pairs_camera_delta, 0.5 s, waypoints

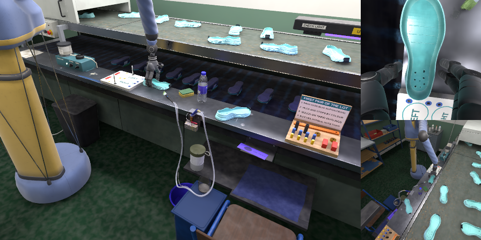R -204 -291 1856, -2 84 55, -43 49 -76, 89, tips 0 -57 177, 15 55 178, -15 55 178. Base. Camera 1562, 1 -83 -55

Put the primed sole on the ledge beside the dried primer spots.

grip=-23 thumb thumb_x=+0 thumb_y=+12 thumb_z=-5 index index_x=+0 index_y=-12 index_z=-5 middle middle_x=+0 middle_y=-12 middle_z=-5 | base forward=+0 left=+0 turn_left=+0.0
